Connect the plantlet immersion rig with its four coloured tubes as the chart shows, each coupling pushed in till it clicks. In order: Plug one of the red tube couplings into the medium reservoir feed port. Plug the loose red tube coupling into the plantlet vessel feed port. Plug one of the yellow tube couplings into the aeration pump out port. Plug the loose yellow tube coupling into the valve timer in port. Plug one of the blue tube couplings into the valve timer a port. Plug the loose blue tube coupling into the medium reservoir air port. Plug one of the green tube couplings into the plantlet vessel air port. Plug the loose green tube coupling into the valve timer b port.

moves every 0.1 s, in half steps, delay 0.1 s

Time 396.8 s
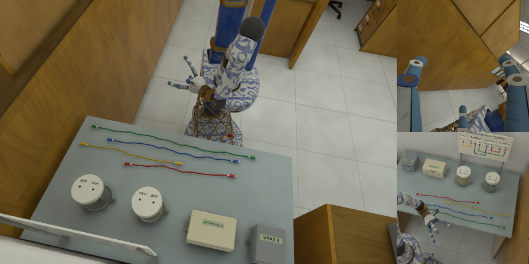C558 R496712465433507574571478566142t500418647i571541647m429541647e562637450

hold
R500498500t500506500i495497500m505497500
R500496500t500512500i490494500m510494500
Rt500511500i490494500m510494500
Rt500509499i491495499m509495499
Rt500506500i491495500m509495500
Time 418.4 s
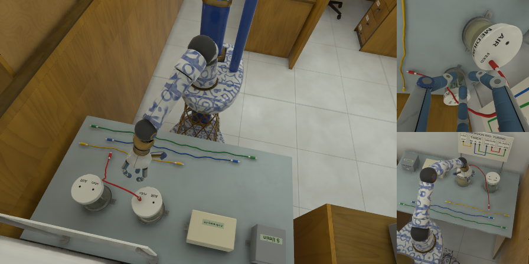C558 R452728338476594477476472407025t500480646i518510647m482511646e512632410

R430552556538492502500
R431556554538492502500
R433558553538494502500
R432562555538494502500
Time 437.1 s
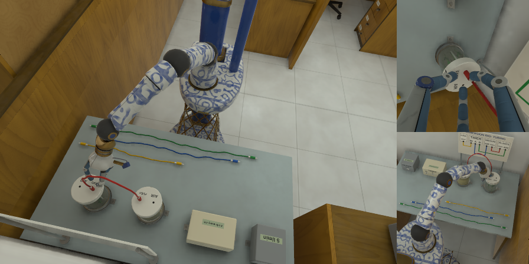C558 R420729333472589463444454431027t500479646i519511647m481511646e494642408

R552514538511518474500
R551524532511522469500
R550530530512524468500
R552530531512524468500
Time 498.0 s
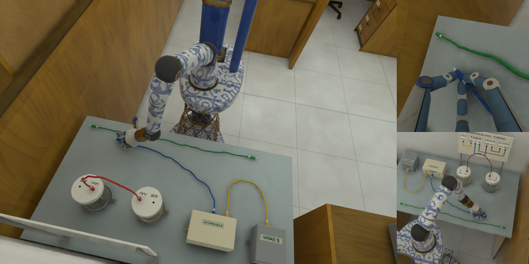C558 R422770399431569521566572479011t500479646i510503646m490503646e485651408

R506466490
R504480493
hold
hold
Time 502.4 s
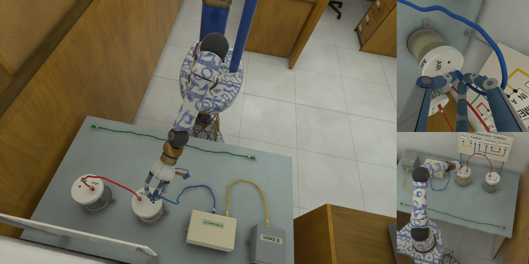C558 R474723314465570438467429438011t500479646i510503646m491503646e523629412

hold
hold
R499510502502500497500
R500516500503500490500
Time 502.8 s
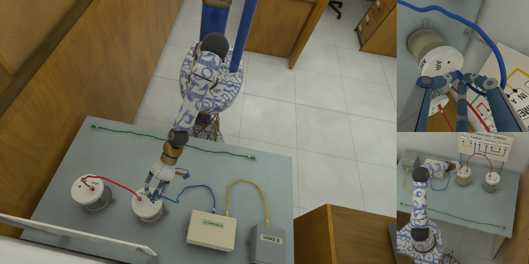C558 R474724314466570438467429438011t500479646i510503646m491503646e523629412

R500518500504500489500
R500514500504500489500
R502514501
R498512499
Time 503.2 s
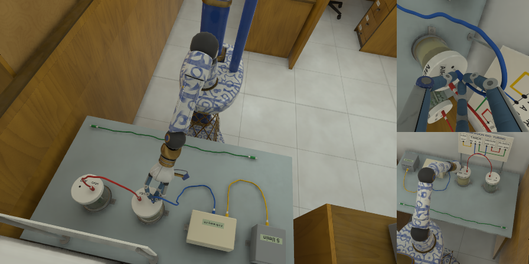C558 R474727314471574440461433436011t500479646i510503646m491503646e515629412

R498510499
R497508498
R497510501
R501514503
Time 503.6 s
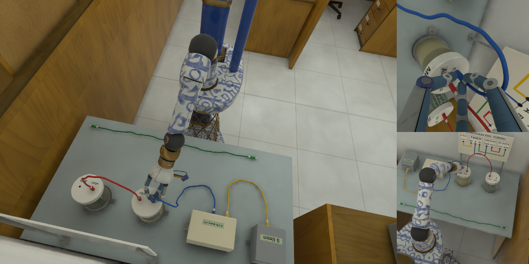C558 R474729314471574440461433436011t500479646i510504647m491504646e514631411

R502518504
R501520503501500498500
hold
R500512500i489496495
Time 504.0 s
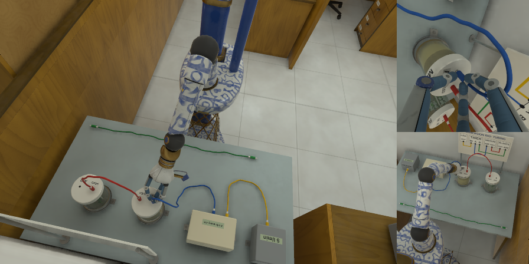C558 R474731315471574439461433437013t500479646i510507647m491507647e515632410

Rm510494495
hold
hold
R501512503
R502516504503500499500
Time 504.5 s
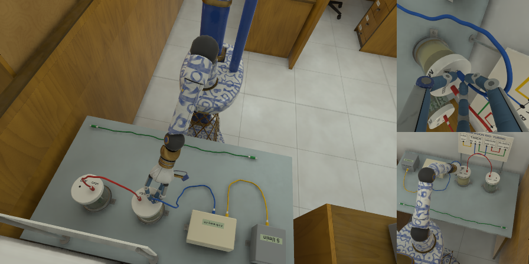C558 R474731315471574439461433437013t500479646i510507647m491507647e515632410

R501518503513500494500
R497516501523500488500
R492512498527500486500e388522512
R495514497527498486500
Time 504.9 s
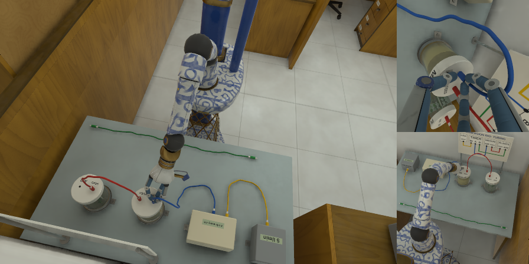C558 R475731315475580446458441431014t500479646i511508647m492509647e501632413

R496520500518498490500
R496528502
R500534504
R500538504505500499500
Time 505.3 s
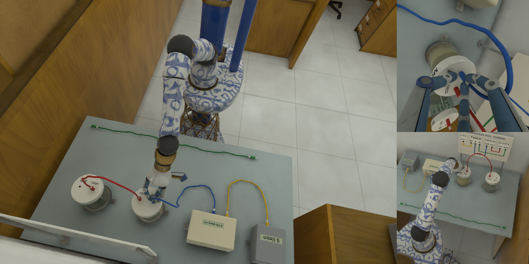C558 R475731315480585452456448426015t500479646i511508647m492509647e495635413

R499540502
R500540504
R501540503
hold
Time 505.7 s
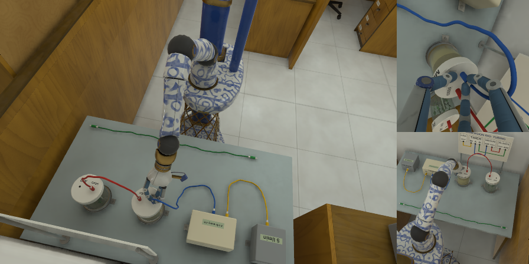C558 R475733316480585452457448427018t500479646i511512648m492512647e496635413

hold
R497530498
R496522495
R496516495
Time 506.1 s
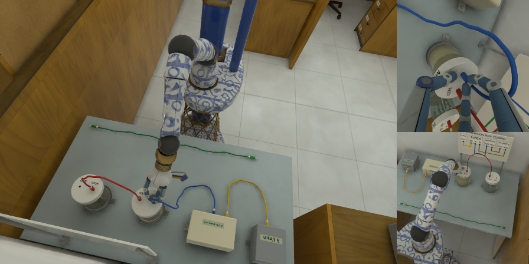C558 R475733316479585452457448427019t500479646i511512647m492513647e496635413

R496510495
R496504495
R496498495
R498496496
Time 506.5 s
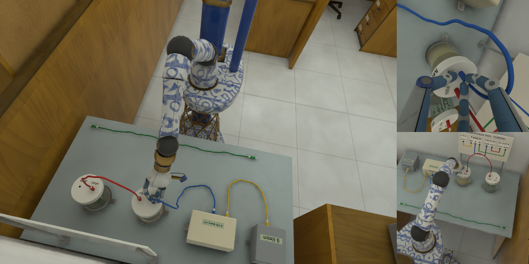C558 R474732315480586453456449426013t500479646i511507647m492507647e495635413

Ri488498495m509497496
R500498500i489500496
Rm510499496
hold
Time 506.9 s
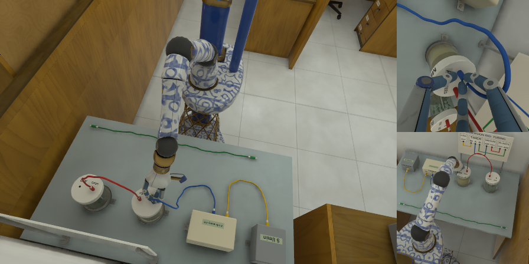C558 R474731314480587454456451425012t500479646i511504647m492504647e494636413

hold
Ri508507499m489507499
R501498503i510508499m487508499
R505494512i510509498m486509499
R510488522i506504500m494503501
R511484537503498502500i500500501m500500501
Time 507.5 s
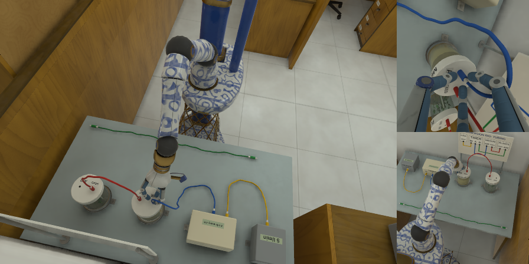C558 R475730316480587454456450425028t500479646i519512645m480512646e495633415

R508484549506494501500m503498501
R496488558511488504500
R481496563516482507500
R466508561520478510500
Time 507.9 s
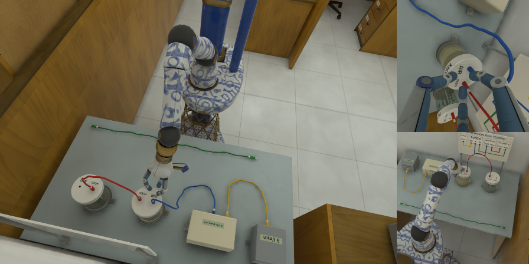C558 R476728325480588457461453421026t500479646i519511647m481511647e496628420

R454518559523476512500
R446522556525472513500
R446524556526472511500
R447522557526474511500e462508517
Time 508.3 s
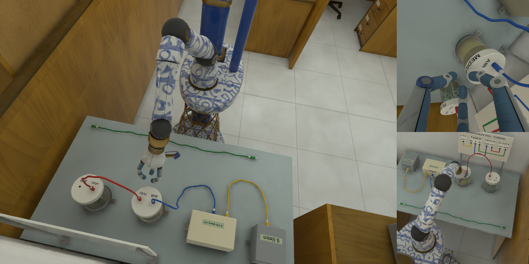C558 R467730337480592467480463409026t500479646i518511647m482510647e490627425

R447522557525474513500
R447522557523472512500
R447522557523472512500
R447522557525474513500
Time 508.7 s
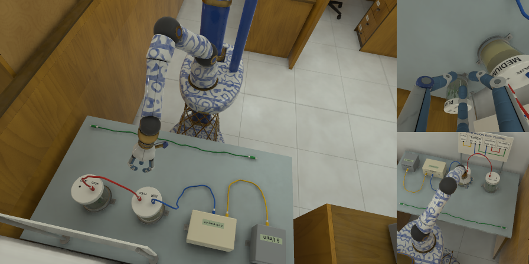C558 R454736351477595480504480402026t500479646i518511647m482510647e481629429

R448522555525474513500
R448522555525474513500
R447522557525472513500
R449522558525472513500
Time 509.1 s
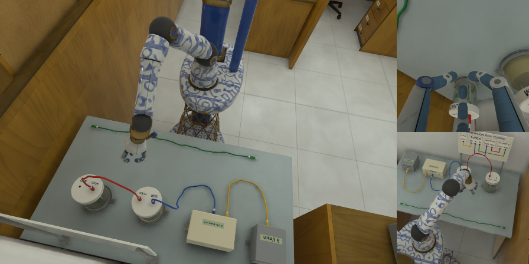C558 R443740363471595492525499403026t500479646i518511647m482510647e478630430

R449522558525472513500
R448520555522474513500
R448522555524474514500e485510505
R449522558525474513500
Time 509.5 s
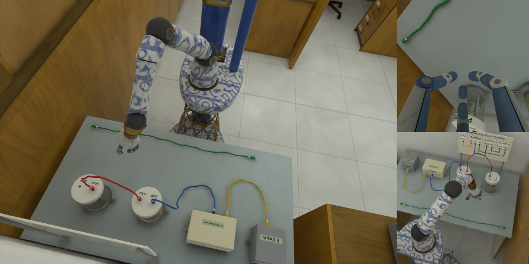C558 R432745375464593501543518412026t500479646i518511647m482510647e475632431

R447522557525472513500
R448520555525472513500
R450522556525474513500
R449522558522474513500
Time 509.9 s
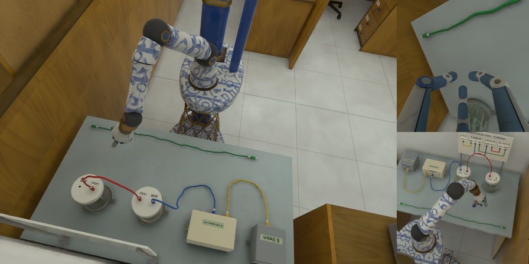C558 R422749386456589508556534425026t500479646i518511647m482510647e473633432

R449522558522472513500
R449522558525472513500
R450522556525472513500
R449522558525472513500
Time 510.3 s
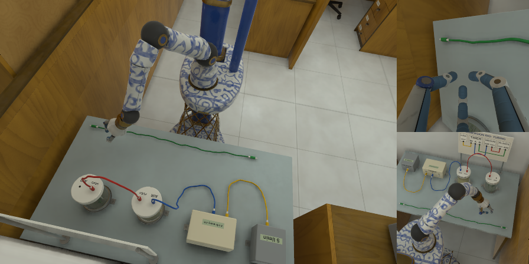C558 R409754400445582513567553447026t500479646i518511647m482510647e470637431

R449520558524472514500e482520499
R450522556522474513500
R451526555522474513500
R458526547519478511500
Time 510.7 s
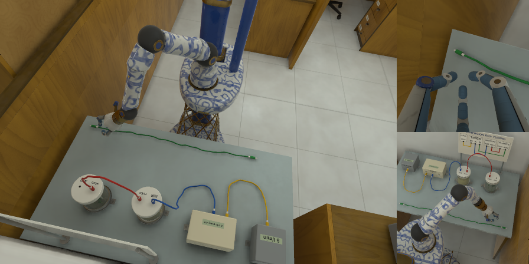C558 R400759410436576514569565468026t500479646i518511647m482510647e467640431

R466524538515482509500
R477522526510488506500
R486516515507492504500
R496510507
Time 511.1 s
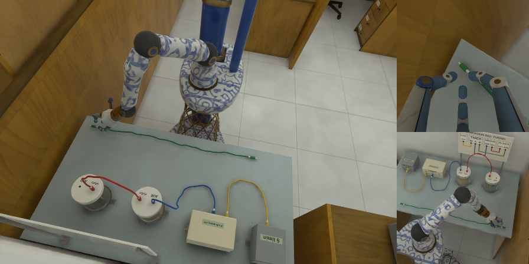C558 R392764418430570513568571485026t500479646i518511647m482510647e463645431

R499502502
hold
hold
R487508502500502500500
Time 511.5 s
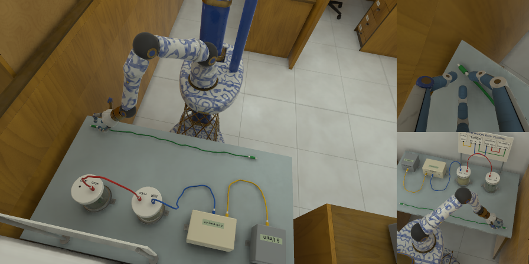C558 R391765419429569513568572487026t500479646i518511647m482510647e462647431

R473516503500504500500
R466520503500504500500
R468518502
R482518503
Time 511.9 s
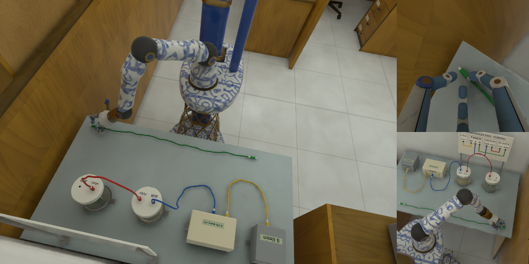C558 R385769420429569515568572486026t500479646i518511647m482510647e460652430

R495518501
R500516500
R501516498
R501514498
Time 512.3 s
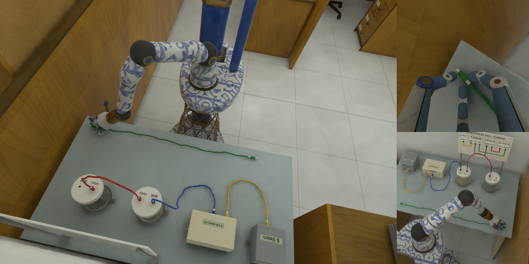C558 R385772420429569514568572486026t500479646i518511647m482510647e459654430

R501512498
hold
Rm499503501
R497506501i499505501m499505501
Ri499506501
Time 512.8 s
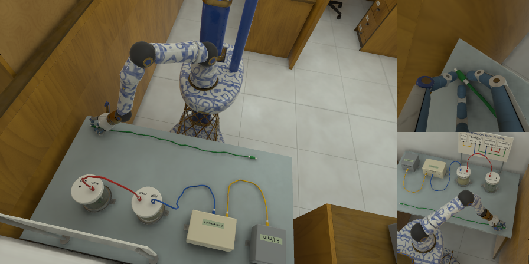C558 R385773420429569514568572486023t500479646i518507646m483507646e458656429

Ri489497501m510497501
Ri479492493m520492493
Ri481493493m519493493
Ri489498496m511497496
Ri489500496m511500496
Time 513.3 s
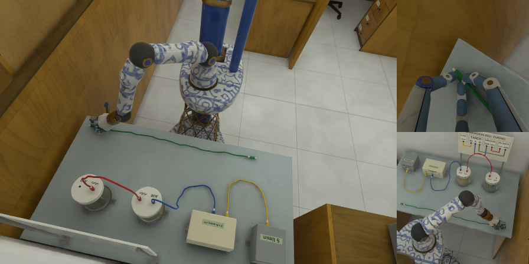C558 R384774420429569514568572486011t500479646i510502645m490502645e458656429

hold
Rm510500496
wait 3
R500494500
R501486498
R501470494
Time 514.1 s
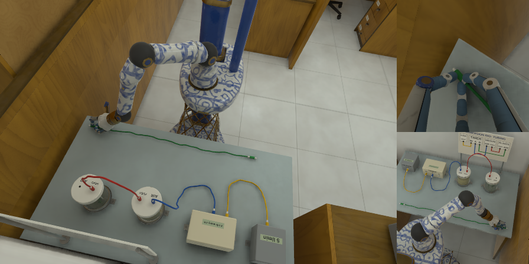C558 R384773420429569514568572486011t500479646i510503646m490503646e458655429

R502458489500502500500
R503458488
R501466487
R501480491
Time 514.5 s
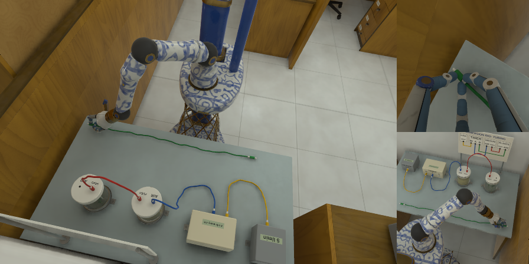C558 R385766418429569515568572485011t500479646i510503646m490503646e461650429

hold
hold
hold
R500494496497502498500
R503488488493506496500
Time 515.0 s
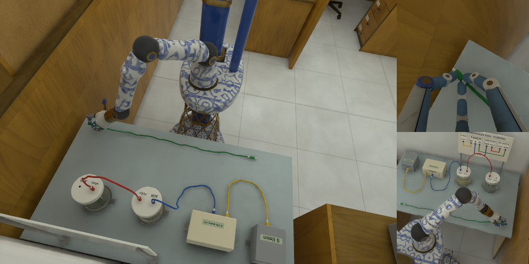C558 R385764417429569515568572485011t500479646i510503646m490503646e462648429

R504478477489510491500
R504470465482514487500e503478518
R505462456477518484500e500474528
R506456450474520482500e496474535
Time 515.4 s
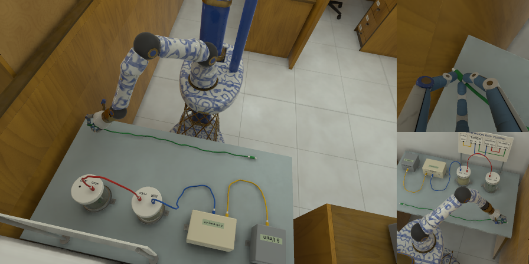C558 R386760412434574514570567475011t500479646i510503646m490503646e463645431

R507456449473520479500
R509458450471522478500
R507458449471522478500
R507460449473522479500
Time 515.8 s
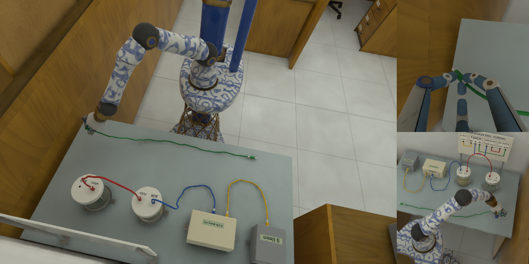C558 R388751401447585508573550453011t500479646i510503646m490503646e462641438

R506462450473522479500
R506462450472522481500
R508464451472520481500
R509466450472522481500
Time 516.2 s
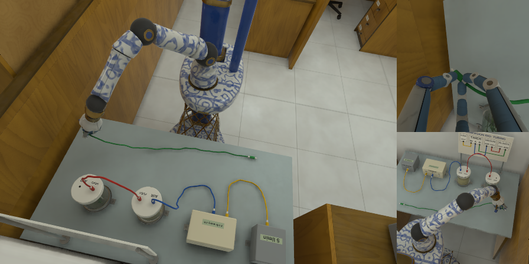C558 R390742389462592496568525431011t500479646i510503646m491503646e458641444

R507468449471522478500
R507470449471522478500
R507472449472520481500
R509474450472520481500
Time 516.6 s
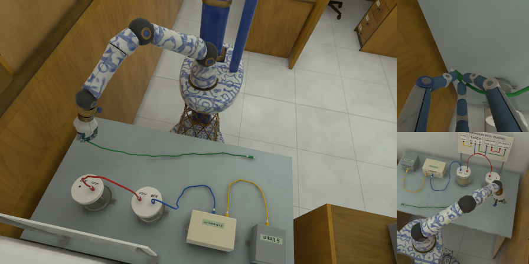C558 R392735377474595482558500418011t500479646i510503646m491503646e456644446

R509474450472522481500
R506476450472522481500
R506478450472522481500
R507480449470522480500
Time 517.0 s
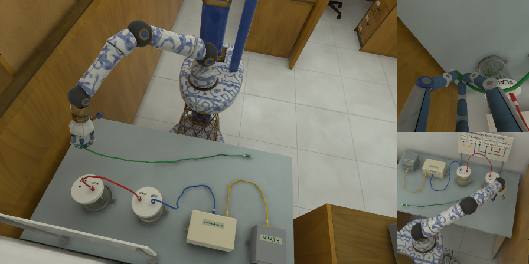C558 R394730368482594469545480413011t500479646i510503646m491503646e454646446

R509482450470520480500
R509482450472520481500
R507482449472522481500
R510486448472522481500
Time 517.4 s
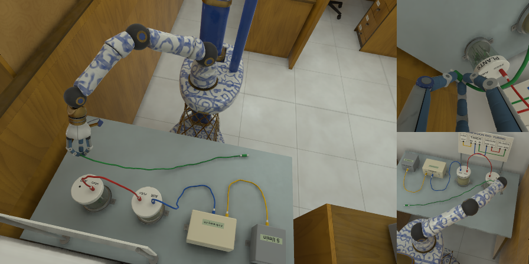C558 R396725355490587451524455414011t500479646i510503646m491503646e452651446

R510486448470522480500
R509488450472520481500
R507492446474518482500
R504496442479516485500
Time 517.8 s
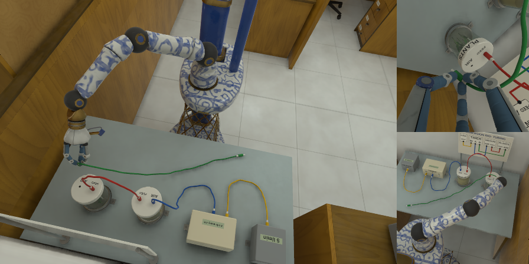C558 R398723345493578438505438422011t500479646i510503646m491503646e450653446

R504502442484512488500
R501506447488510493500
R498508460
R497508473
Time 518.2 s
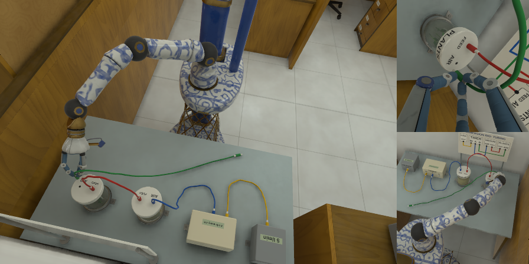C558 R398723332493570429491429430011t500479646i510503646m491503646e450661439

R499504486498500499500
hold
hold
hold
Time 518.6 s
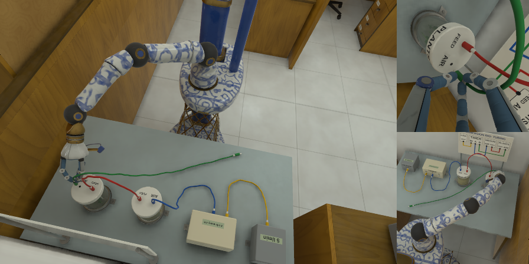C558 R398724329493570429491429431011t500479646i510503646m491503646e450663437

hold
hold
hold
hold
